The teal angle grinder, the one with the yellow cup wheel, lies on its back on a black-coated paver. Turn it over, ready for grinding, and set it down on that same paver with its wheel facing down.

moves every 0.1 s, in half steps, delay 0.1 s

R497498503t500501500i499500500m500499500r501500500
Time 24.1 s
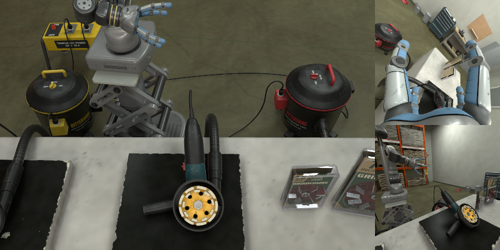C552 R473656468595531501502496400126t500427623i572500623m500572623r428500623e419617532

R499502496t500505500i495500500m500495500r505500500
R497508487499502498500
R499520468498504493500t500504500i496500500m500496500r504500500
R500530450497504489500t500504501i494500502m500494502r506500502
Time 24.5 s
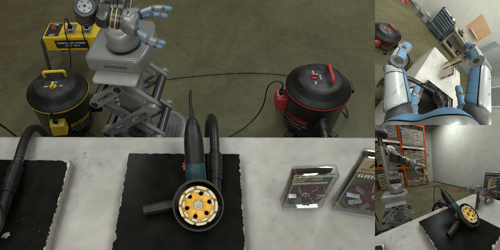C552 R473658465595530500501496400122t500432623i568500624m500568624r432500624e419617530

R500540434496506486500t500515502i477500503m500477503r523500503
R501546421496508486500t500505502i491500502m500491502r509500502
R501550417496508486500t500514502i478500501m500478501r522500501
R501552417496510484500t500492498i512500497m500512497r488500497
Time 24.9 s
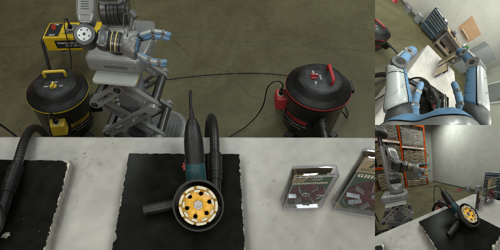C552 R474666449598520495496494400099t500441625i554500626m500554626r446500626e418620514

R501552415496510484500
R501550415494510484500i517500497m500517497r483500497
R501550415494510484500
R501550415496510486500
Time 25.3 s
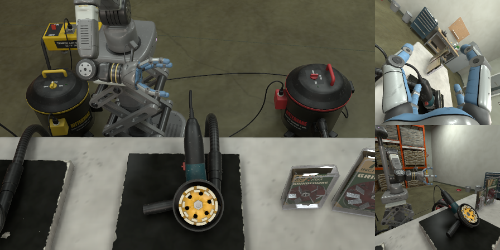C552 R475678430599508488489491401116t500434624i564500624m500564624r436500624e418631494

R503550416496508486500
R503550416496508484500
R501546421496510484500
R501542432496508486500
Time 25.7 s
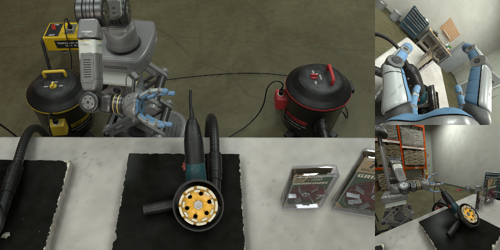C552 R476689411599497483483490402119t500434623i566500623m500566623r434500623e418648478

R500530448496506491500
R502520465498506493500
R501508482
hold
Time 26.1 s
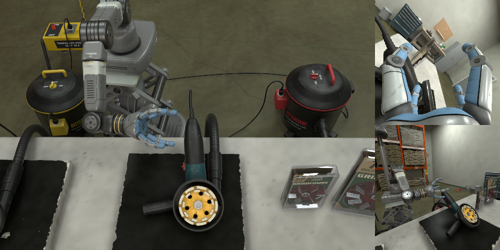C552 R477695400597490479478489403119t500434623i566500623m500566623r434500623e419663470

R498498501
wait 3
R497496503
R496494505
hold
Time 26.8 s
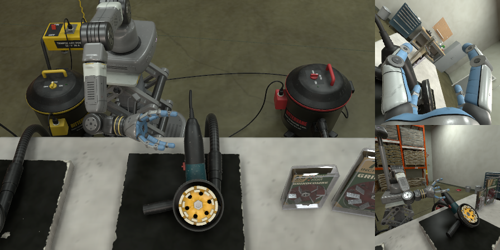C552 R476695399597490479478489403119t500434623i566500623m500566623r434500623e419665470

hold
hold
R499500504
R499508504e502516499
R499522504e502530499
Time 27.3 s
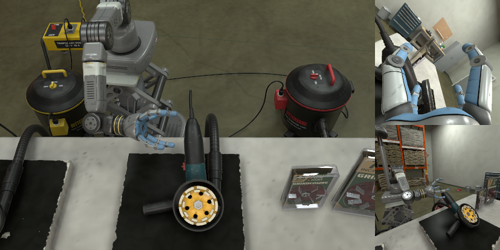C552 R476695400597490479478489403119t500434623i566500623m500566623r434500623e419664470

R497534503e502544499
R497544503e501552498
R498552501e501558496
R499548502e503554497
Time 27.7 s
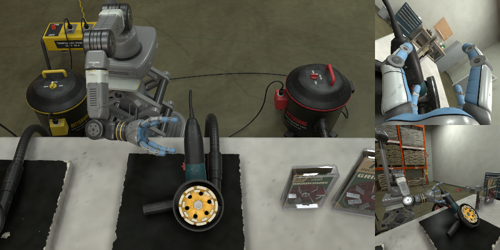C552 R476704400597490479478489403119t500434623i566500623m500566623r434500623e419672470

R499544504e502550499
R499540504e502548499
R497540503e502550499
R499542502e502550499
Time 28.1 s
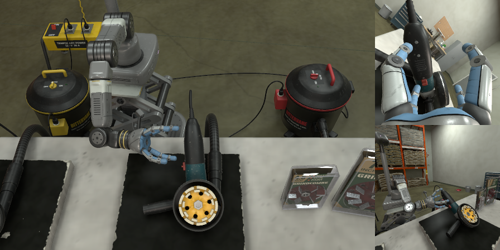C552 R476715400597490479478489403119t500434623i566500623m500566623r434500623e419682470

R499544504e502550499
R499542504e502550499
R497540503e501550498
R498538501e502548499
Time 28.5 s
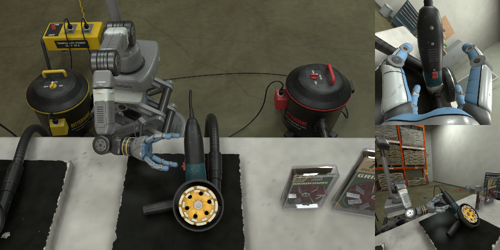C552 R476725400597490479478489403119t500434623i566500623m500566623r434500623e419692470

R499530502e502542501
R499518504e502530501
Re502514499
hold
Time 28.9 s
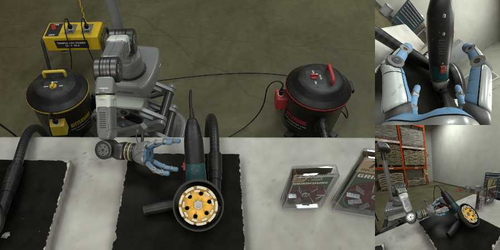C552 R476731400597490479478490403119t500434623i566500623m500566623r434500623e419700470

hold
hold
hold
R513498499
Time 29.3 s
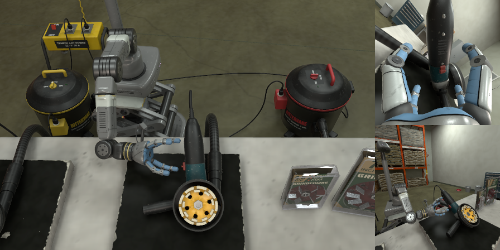C552 R476730400597490479478489403119t500434623i566500623m500566623r434500623e419700470

R528494495
R546492492
R559490490
R564490487
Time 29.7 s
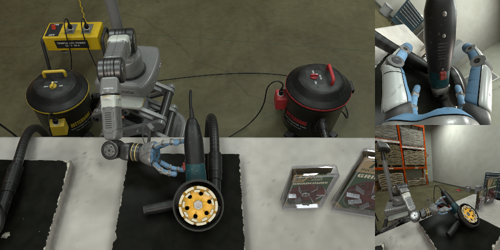C552 R484729398597490479478489403119t500434623i566500623m500566623r434500623e422701470

R562488486
R555490490
R545492494
R532494497
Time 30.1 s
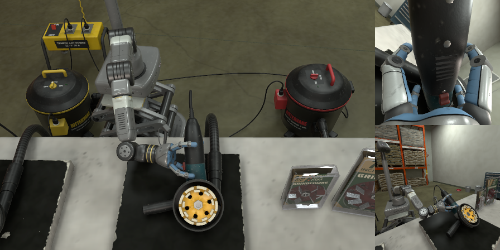C552 R497727395597490479478490403119t500434623i566500623m500566623r434500623e429705469

R519494497
R508496500
hold
hold
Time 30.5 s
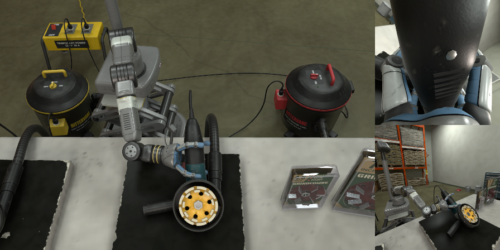C552 R501727394597490479478490403118t500434623i566500623m500566623r434500623e432708469

Rt500506500i496500500m500496500r504500500
hold
Ri496500500m500496500r505500500
Rt500502500i496500500m500496500r504500500
Rt500501500i496500500m500496500r504500500
Rt500498500i496500500m500496500r504500500
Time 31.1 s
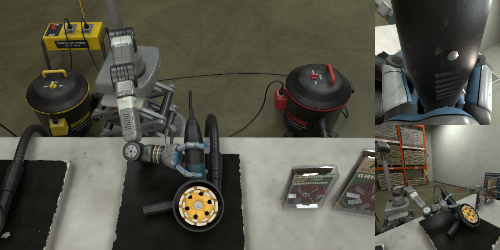C552 R501727394597490479478490403106t500440623i560500623m500560624r440500623e432708469

Rt500496500i496500500m500496500r504500500
Ri496500500m500496500r505500500
Ri496500500m500496500r505500500
Ri496500500m500496500r505500500
Ri496500500m500496500r505500500
Ri496500500m500496500r505500500
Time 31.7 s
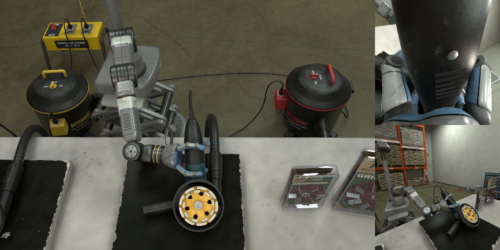C552 R501727394597490479478490403105t500436623i555500623m500554623r446500623e432708469

Ri496500500m500496500r505500500
Ri496500500m500496500r505500500
Ri495500500m500496500r505500500
Ri495500500m500495500r505500500
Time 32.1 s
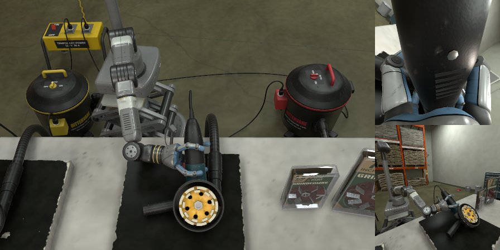C552 R501727394597490479478490403101t500436623i550500623m500550623r452500623e432708469

Ri495500500m500495500r505500500
Ri495500500m500495500r505500500
Ri495500500m500501500r505500500
Ri495500500m500501500r499500500
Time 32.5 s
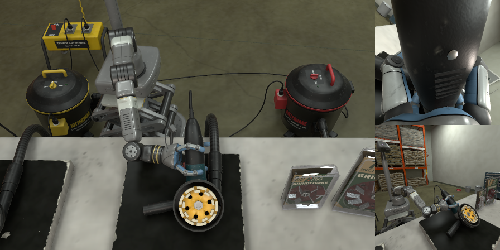C552 R501727394597490479478490403097t500436623i545500623m500546623r456500623e432708469

Ri495500500r499500500
Ri495500500
Ri495500500
Rt500513500i495500499m500494499r506500499
Rt500524500i481500495m500478497r522500496
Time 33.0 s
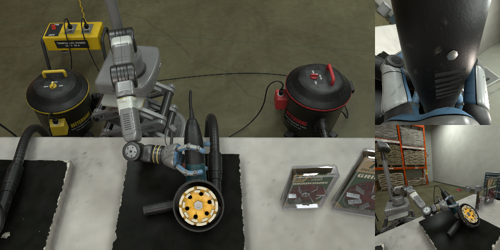C552 R501727394597490479478490403098t500436623i539500623m500547623r456500623e432708469

Rt500535496i466500486m500463489r537500487
Rt500535492i460500479m500456482r544500480
Rt500526493m500457481r543500479
Rt500521495r540500481
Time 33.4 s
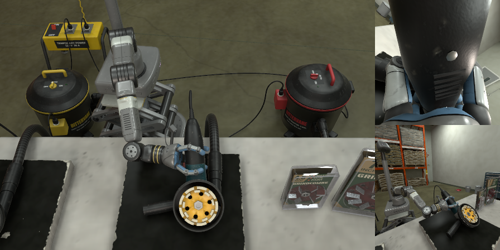C552 R501727394597490479478490403067t500459622i531500620m500540622r463500622e432708469

Rt500519496i466501483
Ri466501484r539501482
Ri466501484r539501482
Ri466501484r539501482
R495498503i466502484r539502482
R496496501504500501500i466502484r539502482
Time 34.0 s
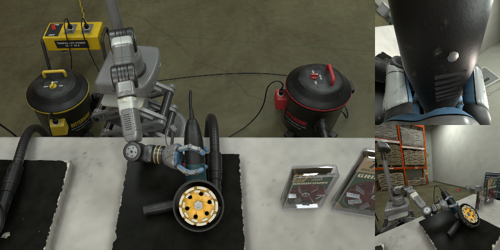C552 R501727394597489479478490403065t500460622i530500620m500539622r464500621e432708469

R496492499508500502500i467502484r539502482
R497488495512500501500i467502484m500461484r539502482
R502484494516500500500i467503483m500461483r539503481
R505480497522500502500i467503483r539503481
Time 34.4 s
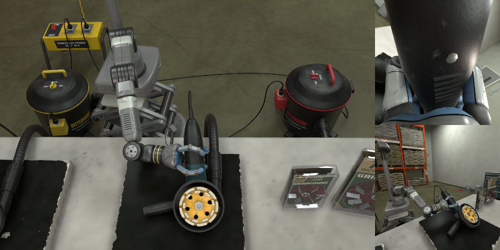C552 R501726394597491479478493403066t500460622i529500620m500539622r464500621e432709469

R513478504529500502500i467503483r539503481
R521474514535502502500i467503483r538503482
R529468529539502501500i467504483r537504482
R539462538544504500500i467504483r537504482
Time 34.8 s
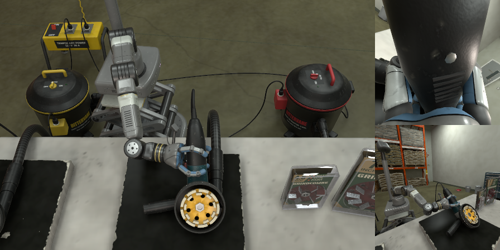C552 R504723393597495476477504403066t500460622i529500620m500540621r466500621e433705470

R542458541544506498500i472504487r533504485
R546454544544506498500i473504487m500463485r532504486
R548450545542508497500i473504487r532504485
R549446547542508497500t500521495i472500486
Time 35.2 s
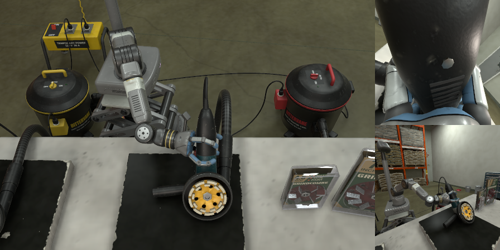C552 R513718400596501472472524407064t500460622i525500618m500537620r469500620e437691476

R549448549545508496500
R549452549545510494500
R546456544546512492500
R542458541546514492500
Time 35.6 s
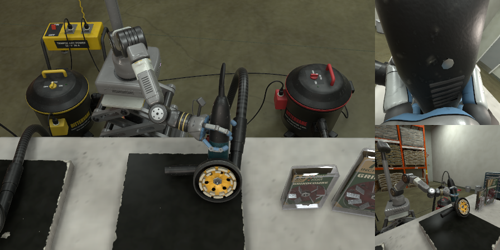C552 R523711407593507465465542416064t500460622i525500618m500537620r469500620e442680485

R538460536546514490500
R531462530545514488500
R527464522545516488500
R522464517545516488500
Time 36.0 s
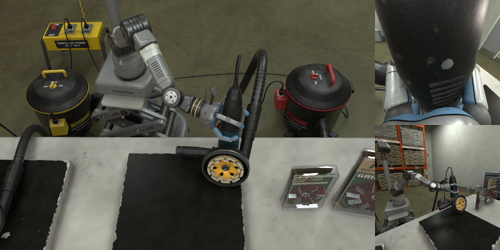C552 R531707413589512457458558430064t500460622i525500618m500538621r469500620e445675492

R517464507544516485500
R509466498542516485500
R501468488542518485500
R491470479540518484500
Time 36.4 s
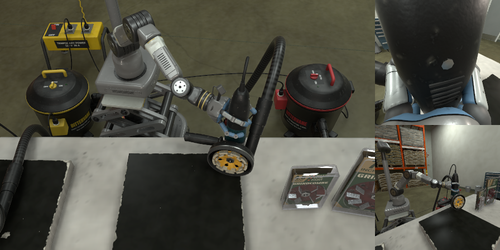C552 R535704411584518449454573449064t500461622i525500618m500538621r469500620e448674494

R483474472538518484500
R475478470538518484500
R469484469538518482500
R465486469536518481500
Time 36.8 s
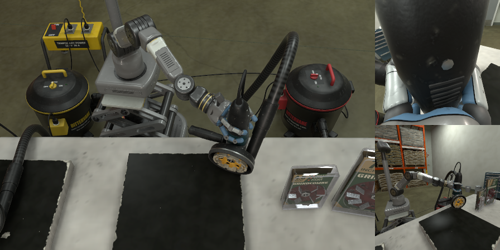C552 R533701403579522443455584470064t500461621i525500618m500538621r469500620e449677491

R461490470536518481500
R456494471537520479500
R453498474538520477500
R453502476538520477500
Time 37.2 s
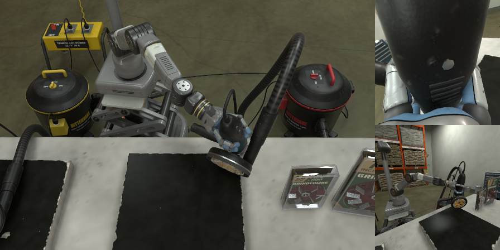C552 R528701393574524437461591489064t500461621i525500618m500538621r469500620e448682487

R452506478538518477500
R449510482536518477500
R446514485536518475500
R447518487537518473500
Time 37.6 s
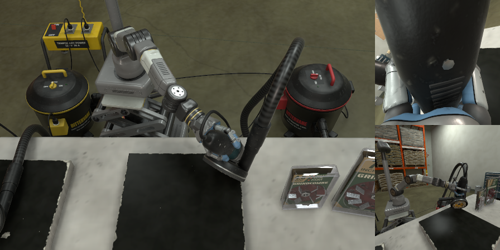C552 R520702385569526432471596507063t500461621i525500618m500538621r469500620e446685484

R449526488537516471500
R450530492537514471500
R452534495538512469500
R455538498538512469500
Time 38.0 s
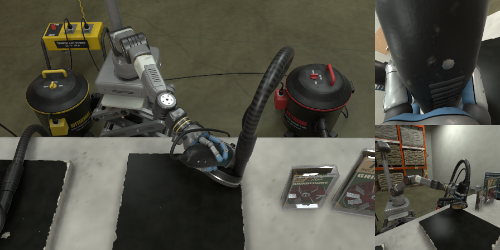C552 R510706378565527429487596524063t500461621i525500618m500537621r469500620e443687481

R455542496535512470500
R456542494531510469500
R460546495530508469500
R464546496530508469500
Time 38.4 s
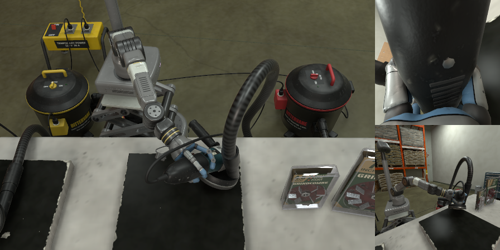C552 R501715374565528430506591542063t500461621i525500618m500537621r469500620e439689478

R468548495527506470500
R471548494525504472500
R474550495524502474500
R478550496522502475500
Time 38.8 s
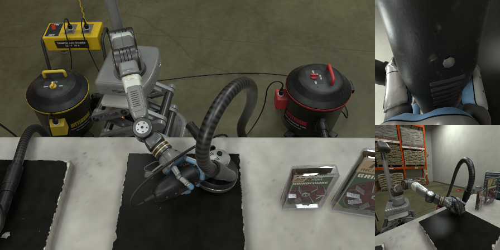C552 R494726371568527432524579556063t500461621i525500618m500537620r469500620e436695474

R482546497518502480500
R488540499515500483500
R490526499511500491500m500465486
R489512501507502496500
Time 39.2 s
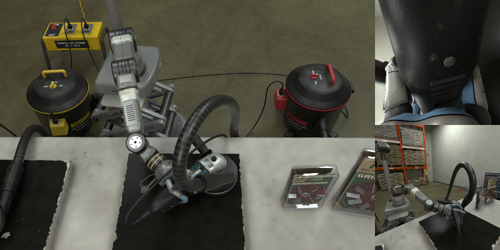C552 R491736369573524436536566566062t500461621i525500618m500536620r469500620e433705470

R491504504502502499500
hold
R493504502
R493504502502500499500
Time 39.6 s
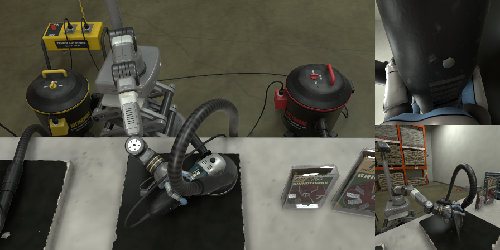C552 R490737369573524436538563567062t500461621i525500618m500536620r469500620e433707470

hold
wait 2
R493506502t500510499i485500495m500481496r518500495
Rt500499500i499500500m500499500r501500500
Rt500498500i502500500m500502500r499500500
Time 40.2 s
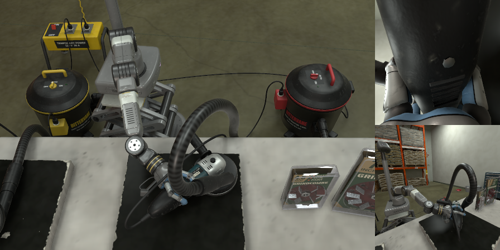C552 R491737368573524436538563567063t500460622i525500619m500537620r469500620e433707470

Rt500497500i503500500m500503500r498500500
Rt500491500i516500502m500509501r488500501
Rt500489501i523500503m500511502r483500502
Rt500489501i526500503m500512502r481500502
Rt500492501i515500502m500506502r490500501
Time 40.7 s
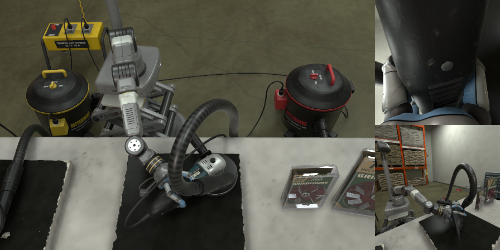C552 R490738368573524436538563568082t500450622i538500621m500546622r458500622e433707469

Ri504500500m500501500r498500500
Ri497500500m500498500r502500500
Rt500501500
hold
Rt500502500
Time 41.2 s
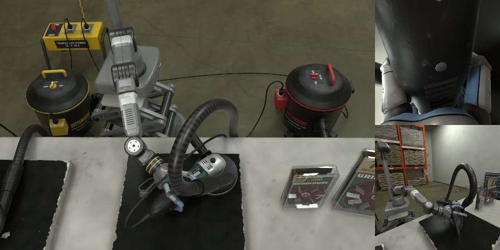C552 R490738368573525436538563568093t500444623i550500623m500550623r450500623e433707469

Rt500503500
Rt500503500
Rt500489499i513500500m500513500r487500500
R496498505t500487499
R494496507t500486498m500511500
R493494509t500490499i505500500
R492492512t500499501
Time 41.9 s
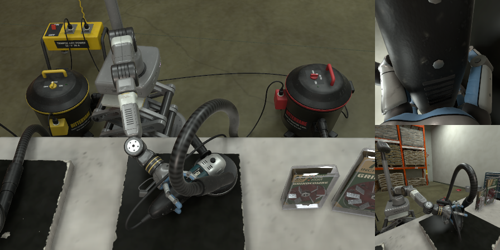C552 R489738368573525436538563568115t500433622i561500623m500561623r439500623e432707470

R490490514t500506502
R486490513t500508501
R485490515t500506500
R482490520
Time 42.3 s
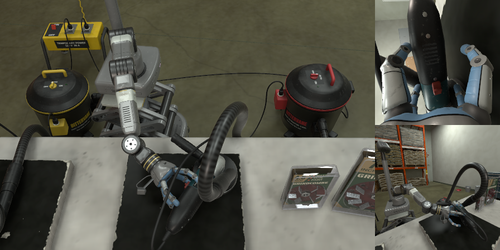C552 R487737370573525436538562568115t500434623i563500623m500562623r437500623e432702471

R479490523t500501500
R476490525
R476492526
R472496527r498500499
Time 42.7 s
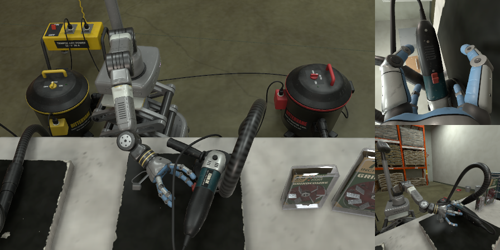C552 R484736374573525436538562568112t500437623i563500623m500562623r438500624e430696472

R467498530
R466496532
R466496534
R464496533
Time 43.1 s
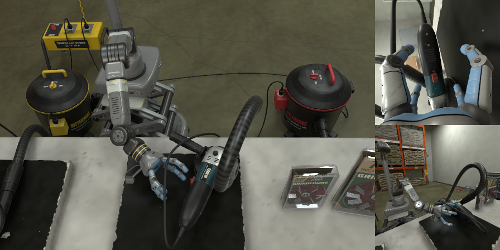C552 R477736379573525436538562568112t500437623i563500623m500563623r438500623e426689475

R461494535
R459494536
R460492539r498500500
R460488539
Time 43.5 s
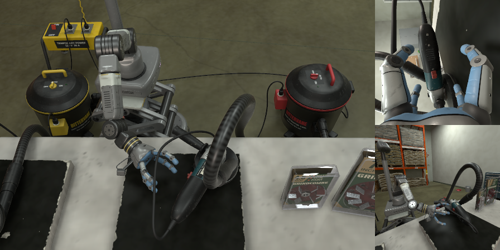C552 R469735386573525436538563568112t500437623i563500623m500563623r437500623e423682479

R461484535
R464482531
R469482529r499500499
R475484522
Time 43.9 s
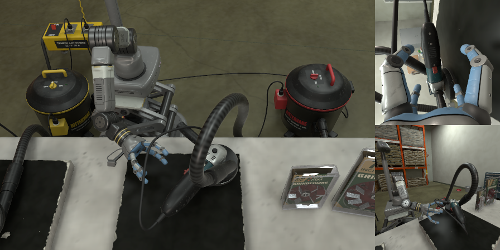C552 R462733393573525436538563568112t500437623i563500623m500563623r437500623e419676483

R483486516
R489492511
hold
hold
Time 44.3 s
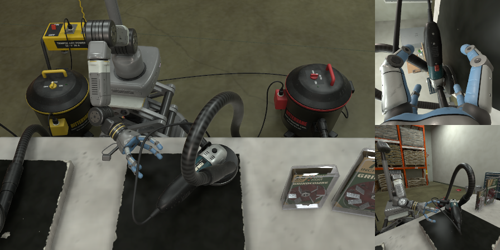C552 R458731396573525436538563568112t500437623i563500623m500563623r438500623e417674486

hold
hold
hold
Rr497500499
